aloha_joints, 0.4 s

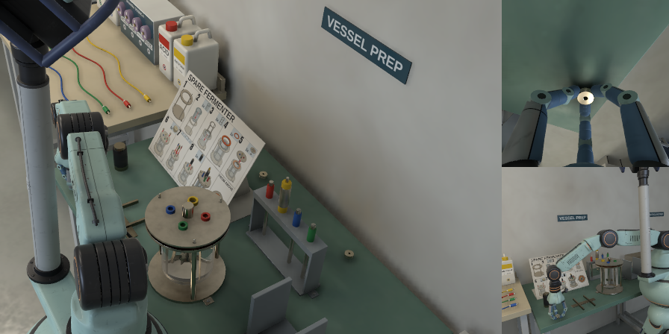R joints -76 77 45 -4 57 -99, 139 669 794, -1 1 -100, -100 3 1, 19, tips 0 -17 145, 16 9 146, -15 8 146. Torso joints 314. Base. Camera -243 -689 2036, 47 61 -65, 83 -55 8
[-1.334, 1.348, 0.781, -0.078, 0.993, -1.735, 0.13, 0.000, -0.017, 0.145, 0.016, 0.009, 0.146, -0.015, 0.008, 0.146, 0.314, 0.000, 0.000, 0.000]

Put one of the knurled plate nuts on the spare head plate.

[-1.335, 1.295, 0.836, -0.077, 0.985, -1.739, 0.03, 0.000, -0.006, 0.141, 0.001, 0.001, 0.138, 0.000, 0.000, 0.138, 0.314, 0.000, 0.000, 0.000]
